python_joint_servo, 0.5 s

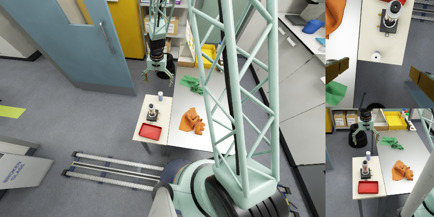R joints -29 41 110 0 29 29, 669 354 216, 0 0 -100, 0 100 0, 176. Torso joints 256. Camera 48 221 870, 52 8 -85, 15 -99 0
arm.servo_j([-0.507, 0.719, 1.913, 0.000, 0.511, 0.507])
arm.gripper.move(0.176)
torso.move(0.256)

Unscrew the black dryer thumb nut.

arm.servo_j([-0.546, 0.672, 1.996, -0.001, 0.471, 0.843])
arm.gripper.move(0.131)
